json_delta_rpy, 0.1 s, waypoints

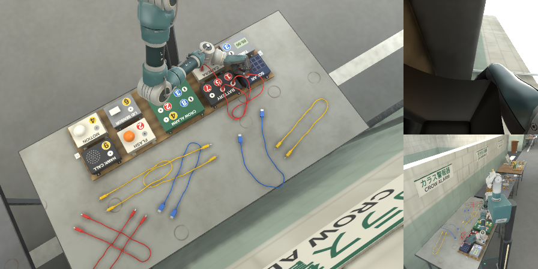R 371 -43 43, 80 -36 -47, 53 79 30, 0, tips 7 52 98, 23 34 95, 7 46 61, -10 43 54, -22 42 49. Base. Camera 412 -634 1187, -10 22 -97, 91 42 0

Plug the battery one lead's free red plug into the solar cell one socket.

{"arm": {"position": {"x": -1.9, "y": -0.1, "z": -5.6}, "rotation": {"roll": -0.3, "pitch": 0.6, "yaw": 0.5}, "thumb": {"thumb_x": 13.0, "thumb_y": 10.5, "thumb_z": -3.4}, "index": {"index_x": -0.1, "index_y": -0.7, "index_z": 2.8}, "middle": {"middle_x": 0.0, "middle_y": -1.0, "middle_z": 1.0}, "ring": {"ring_x": 0.0, "ring_y": 0.0, "ring_z": 1.0}, "little": {"little_x": 0.0, "little_y": 0.3, "little_z": 0.6}}, "base": {"forward": -0.1, "left": 0.1, "turn_left": 0.0}}
